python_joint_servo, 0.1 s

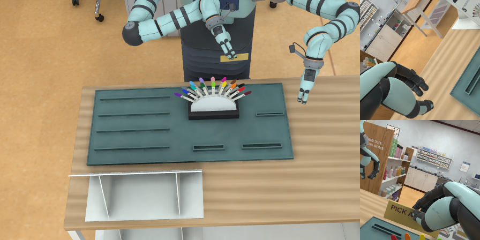R joints 92 30 -57 129 66 -112 145, 421 106 288, 30 55 -78, 92 5 40, 0, tips 15 42 99, 18 54 107, 3 53 106. L joints 64 82 -31 99 105 -92 55, 559 358 254, 0 0 -100, -100 8 0, 16, tips 12 -25 104, 20 -53 105, 5 -53 105. Torso joints 215. Base. Camera 1625 192 1605, -56 -14 -82, -17 98 -6
right.servo_j([1.602, 0.525, -0.998, 2.247, 1.144, -1.958, 2.529])
right.gripper.move(0.000)
right.move_thumb(0.015, 0.042, 0.099)
right.move_index(0.018, 0.054, 0.107)
right.move_middle(0.003, 0.053, 0.106)
left.servo_j([1.124, 1.427, -0.542, 1.735, 1.826, -1.606, 0.966])
left.gripper.move(0.016)
left.move_thumb(0.012, -0.025, 0.104)
left.move_index(0.020, -0.053, 0.105)
left.move_middle(0.005, -0.053, 0.105)
torso.move(0.215)
base.move(0.000, 0.000, 0.000)

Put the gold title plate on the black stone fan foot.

right.servo_j([1.457, 0.611, -1.075, 2.390, 0.983, -1.935, 2.536])
right.move_thumb(0.015, 0.045, 0.098)
right.move_index(0.018, 0.051, 0.106)
right.move_middle(0.003, 0.051, 0.106)
left.servo_j([1.122, 1.426, -0.542, 1.733, 1.825, -1.605, 0.963])
left.move_middle(0.005, -0.054, 0.105)
